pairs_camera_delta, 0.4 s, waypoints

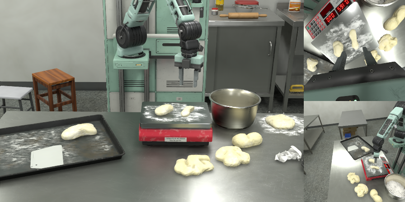R 153 -76 1764, 1 92 38, 92 15 -37, 50. Camera 1661, 0 -92 -38

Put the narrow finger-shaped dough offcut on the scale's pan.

position x=+0 y=-5 z=-2 rotation rx=+0.2 ry=-0.2 rz=+0.6
